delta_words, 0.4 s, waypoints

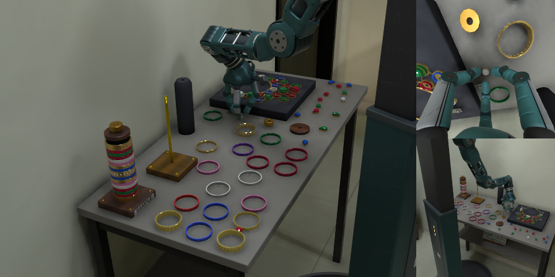R 65 707 1416, 0 100 0, -96 0 -29, 25, tips 0 -20 153, 18 10 153, -19 11 153. Base. Camera 739, -2 49 87, 100 5 0

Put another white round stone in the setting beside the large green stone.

R down 17 tipaway 0 close 25t500508500i493496500m508495500 B500500500
